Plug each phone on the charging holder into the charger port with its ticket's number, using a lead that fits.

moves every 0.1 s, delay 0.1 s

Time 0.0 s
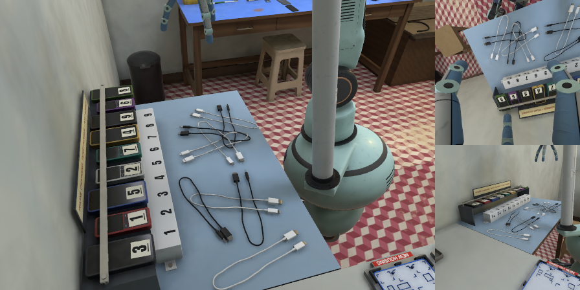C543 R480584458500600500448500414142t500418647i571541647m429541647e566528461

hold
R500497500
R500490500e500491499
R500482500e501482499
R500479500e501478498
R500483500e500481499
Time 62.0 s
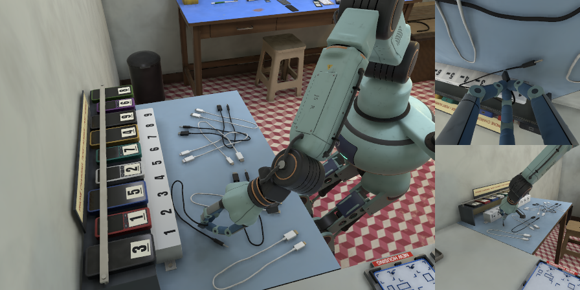C543 R490655356431572508483496401000t500492647i507503647m494502647e570557410

R501503499523475510500
R501503499523475510500
R501503499524475510500
R501503500524475510500
R501503500523474510500
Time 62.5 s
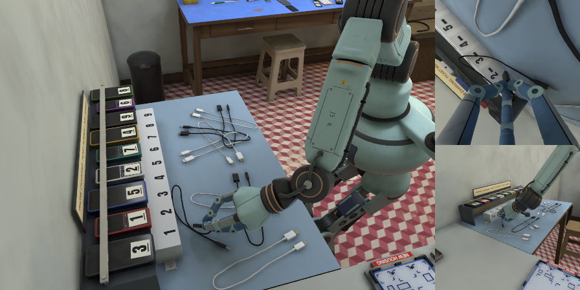C543 R490656355417555500526539412000t500492647i507503647m494502647e571558408

R500503500523474510500
R500504500523475511500
R500504500523474511500
R499504499522474511500
R498505500522474512500
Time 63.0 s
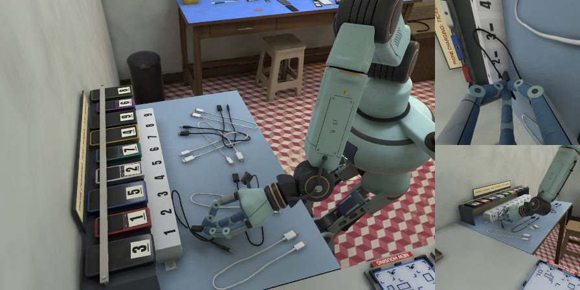C543 R491657354411542479546577457000t500492647i507503647m494502647e568559410

R498506500519477511500
R499505499515481509500
R499503499508489506500
hold
R500500500
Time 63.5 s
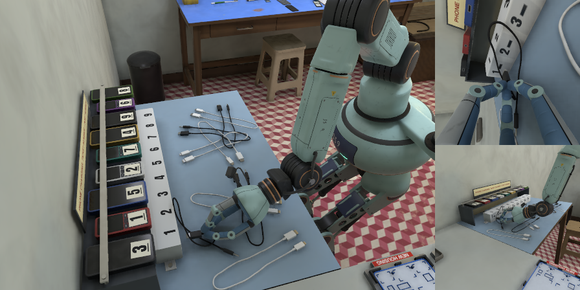C543 R490660353416535459539592499000t500492647i507503647m494502647e563561413

hold
Rt500502499i496498498m507498496
Rt500504498i496498497m501501498
Ri495498496
Ri493497496m503500498
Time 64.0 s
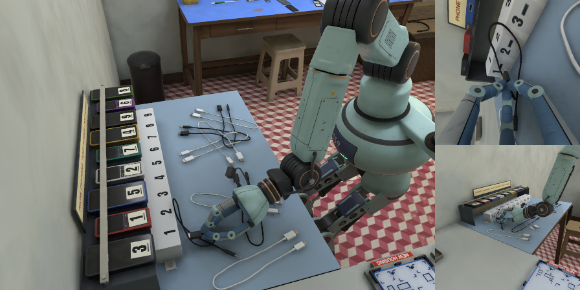C543 R490660353416535459538592499000t500491647i507504647m493502647e563561413

Ri491495494m505499496
Ri491493494
hold
Ri492492494m507498496
Ri494495495
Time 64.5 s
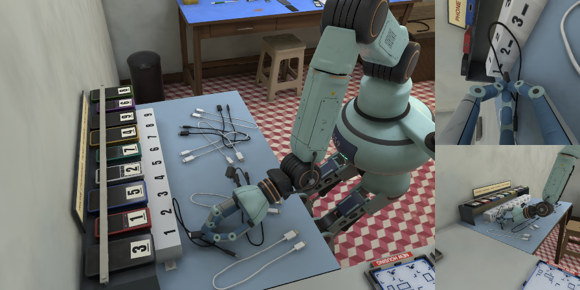C543 R490660353416535459538592499000t500492646i505504645m492503646e563561413

Ri495496496m507498496
hold
hold
R497498501500498500500i492494495m507498496
R494497502500496501500i491493494
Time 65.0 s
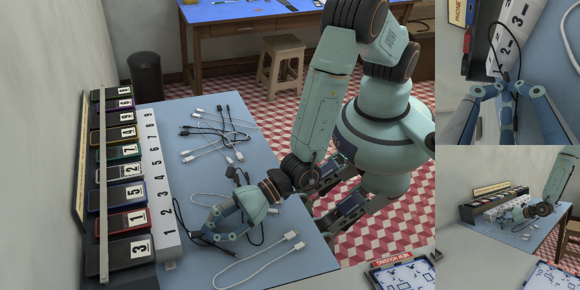C543 R490660353416535458538592499000t500492646i506504645m492503646e563561413

R492497503500496501500
R493497502499496501500
R494498500i494495495
R495500498i495496496
R496501497
